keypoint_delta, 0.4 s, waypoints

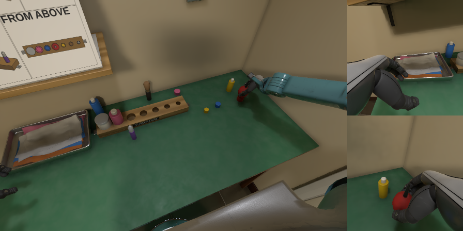R 332 540 560, -39 88 27, 57 0 82, 43, tips 15 17 124, 21 74 125, 4 75 125. L -451 457 126, 35 87 35, 71 0 -70, 54, tips 15 -12 124, 21 -81 126, 4 -82 125. Base. Head -20 53. Camera 1365, 0 80 61, 100 0 0

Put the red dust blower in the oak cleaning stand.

R500496500508499512492499488t501515498i500489498m500494499 L500500500497500503504500497t500500500i500500500m500500500 B500500500
